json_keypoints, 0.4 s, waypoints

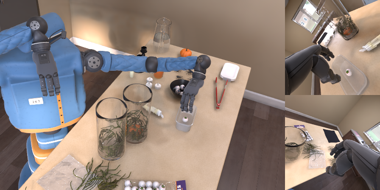R 430 27 375, 0 0 -100, 100 0 0, 40, tips 17 19 123, 26 76 125, 6 75 125, -15 76 121. L 428 643 119, 23 0 -97, -56 82 -13, 64, tips 17 -7 123, 27 -87 125, 6 -87 125, -16 -87 121. Camera 1324 -18 1087, -69 32 -65, 36 93 7
{"right": {"points": [430.0, 26.8, 494.7, 399.5, 26.7, 374.8, 459.9, 26.6, 374.6], "thumb": [16.8, 18.5, 123.4], "index": [26.1, 75.6, 124.7], "middle": [5.6, 75.5, 124.6], "ring": [-15.2, 76.1, 121.2]}, "left": {"points": [399.4, 642.5, 235.6, 404.0, 677.0, 113.3, 451.2, 608.7, 124.5], "thumb": [17.0, -7.0, 123.4], "index": [27.2, -87.4, 125.1], "middle": [5.6, -87.3, 124.6], "ring": [-16.2, -86.9, 121.0]}}

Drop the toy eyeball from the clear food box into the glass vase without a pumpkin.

{"right": {"points": [430.2, 26.9, 494.5, 399.7, 26.9, 374.6, 460.2, 26.9, 374.5], "thumb": [16.1, 17.8, 123.6], "index": [26.2, 75.0, 124.8], "middle": [5.6, 75.4, 124.7], "ring": [-15.6, 75.9, 121.2]}, "left": {"points": [402.9, 643.0, 178.0, 411.5, 663.3, 57.4, 441.8, 623.8, 63.3], "thumb": [16.9, -24.6, 123.4], "index": [25.6, -68.6, 125.2], "middle": [5.6, -67.4, 124.7], "ring": [-14.4, -67.0, 121.1]}}
